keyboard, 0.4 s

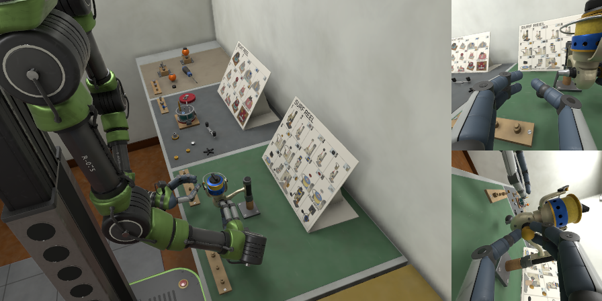R -95 847 761, -31 -1 95, 19 -98 5, 12, tips 0 -15 145, 12 13 146, -12 14 146. L -197 837 874, 85 -1 52, 51 21 -84, 14, tips 0 16 145, 12 -15 147, -12 -15 147. Base. Camera 1725, -6 62 78, 99 10 0

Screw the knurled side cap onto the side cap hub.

R> a1 k4 j11 x12
